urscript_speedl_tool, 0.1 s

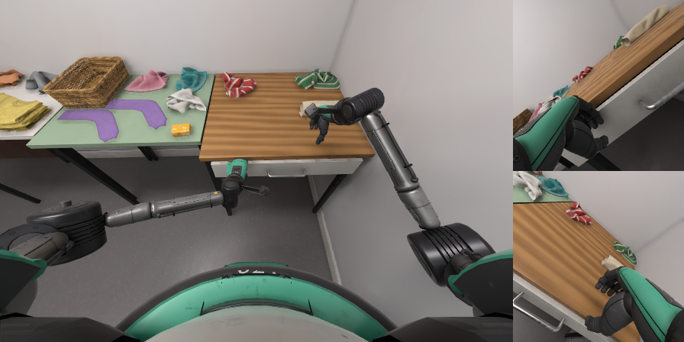R 206 413 445, -1 100 6, -7 -6 100, 52, tips 15 13 125, 21 80 125, 4 80 125, -13 80 122, -27 83 110. L -51 591 400, 3 92 39, -5 39 -92, 21, tips 15 -29 124, 21 -65 125, 4 -64 125, -13 -66 122, -27 -68 110. Base. Head 0 52. Camera 1349, 0 82 57, 100 0 0

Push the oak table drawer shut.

speedl(in_tool([0.000, 0.000, 0.000, 0.00, 0.00, 0.00]), a=5) # right
rq_move(117) # right
set_thumb([0.000, 0.000, 0.000]) # right
set_index([0.000, 0.000, 0.000]) # right
set_middle([0.000, 0.000, 0.000]) # right
set_ring([0.000, 0.000, 0.000]) # right
set_little([0.000, 0.000, 0.000]) # right
speedl(in_tool([-0.009, 0.022, -0.096, -0.09, 0.01, -0.01]), a=5) # left
rq_move(96) # left
set_thumb([0.000, 0.051, 0.000]) # left
set_index([0.000, -0.047, 0.001]) # left
set_middle([0.000, -0.086, -0.023]) # left
set_ring([0.000, 0.000, 0.000]) # left
set_little([0.014, -0.045, 0.000]) # left
set_base([0.000, 0.000, 0.00])
set_head([0.00, 0.00])
